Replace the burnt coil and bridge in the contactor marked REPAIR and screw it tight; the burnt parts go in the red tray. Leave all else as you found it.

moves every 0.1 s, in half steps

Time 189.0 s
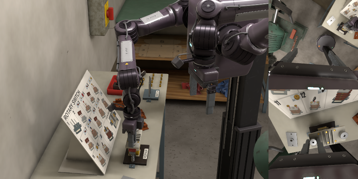C528 R496744587500600499536501593025e492650656 L551659522500600500472500596110e627583534

R502498504500596500500e502496495
R502500504500588500500
R502500504500554500500e503506496
R502500504500522500500
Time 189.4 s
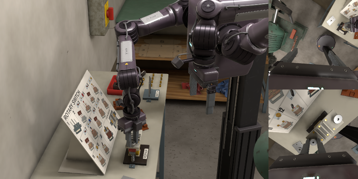C528 R496744587500600500576500565025e492650656 L551659522500600500472500596110e627583534

hold
hold
R502498504500502500513
hold
hold
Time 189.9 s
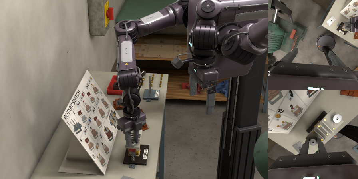C528 R496744587500600500577500564036e492650656 L551659522500600500472500596110e627583534

hold
R501494502
R501470502e496468493
R504442503e492436498
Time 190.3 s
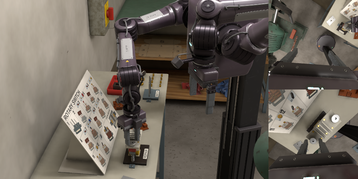C528 R496740587500600500577500563038e492647656 L551659522500600500472500596110e627583534

R512424505e493416495
R523420508e498408496
R537422514e503408501
R548430517e506422503
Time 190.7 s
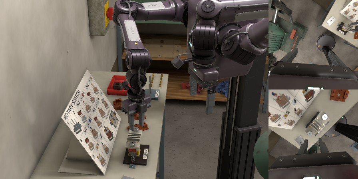C528 R502723589499600500577501563038e491628656 L551659522500600500472500596110e627583534

R545448517e504452507
R534466513e501480506
R520484508e501492502
R506494503
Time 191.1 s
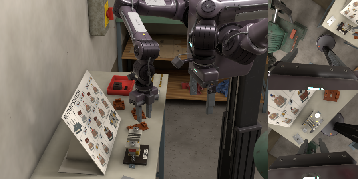C528 R508717591500600500577501563038e491621658 L551659522500600500472500596110e627583534

hold
hold
hold
hold
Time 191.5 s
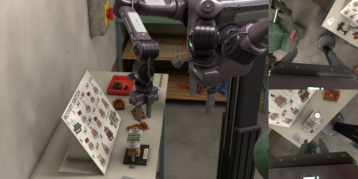C528 R508716591500600500577500563038e491620658 L551659522500600500472500596110e627583534

hold
hold
hold
hold
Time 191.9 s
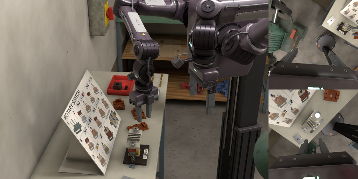C528 R508716591500600500577500563038e491620658 L551659522500600500472500596110e627583534

hold
hold
hold
hold
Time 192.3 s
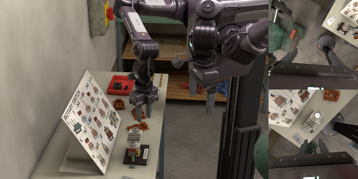C528 R508716591500600500577500563038e491620658 L551659522500600500472500596110e627583534

done
